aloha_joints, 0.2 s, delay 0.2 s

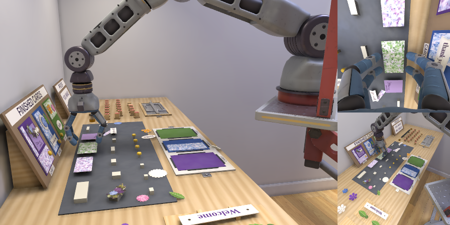R joints -35 63 68 0 49 -7, 821 398 43, -1 -1 -100, 74 67 -1, 56, tips 18 -36 147, 18 36 147, -18 36 147, -18 -35 146. Torso joints 484. Base. Camera 142 1018 351, 50 -83 -24, -86 -52 0
[-0.604, 1.105, 1.190, -0.003, 0.861, -0.130, 0.44, 0.018, -0.036, 0.147, 0.018, 0.036, 0.147, -0.018, 0.036, 0.147, -0.018, -0.035, 0.146, 0.484, 0.000, 0.000, 0.000]

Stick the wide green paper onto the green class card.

[-0.601, 1.115, 1.189, -0.002, 0.848, -0.134, 0.44, 0.018, -0.036, 0.146, 0.018, 0.036, 0.147, -0.018, 0.035, 0.147, -0.018, -0.035, 0.146, 0.484, 0.000, 0.000, 0.000]
